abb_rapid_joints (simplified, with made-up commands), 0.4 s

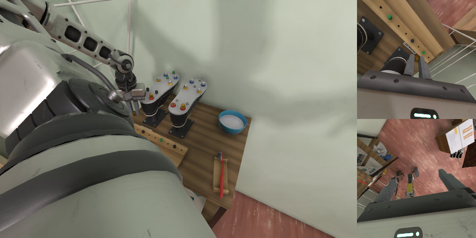R joints -27 136 23 117 -57 64 -140, 379 -270 263, 0 0 -100, 0 -100 0, 110. L joints 32 124 -76 113 -73 46 48, 173 550 129, 0 1 -100, -88 47 0, 12. Torso joints 470. Base. Head 58 44. Camera 84 69 527, 38 61 -69, 85 -53 0
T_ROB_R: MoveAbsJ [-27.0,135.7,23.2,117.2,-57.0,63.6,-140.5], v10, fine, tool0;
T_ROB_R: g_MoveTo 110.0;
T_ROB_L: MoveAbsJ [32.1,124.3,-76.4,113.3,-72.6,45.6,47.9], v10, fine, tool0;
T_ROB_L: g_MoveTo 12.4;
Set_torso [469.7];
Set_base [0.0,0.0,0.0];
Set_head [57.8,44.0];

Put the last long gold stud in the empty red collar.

T_ROB_L: MoveAbsJ [24.6,129.7,-57.9,115.4,-63.0,54.2,88.8], v300, fine, tool0;
T_ROB_L: g_MoveTo 0.0;
Set_base [-0.2,0.1,0.0];
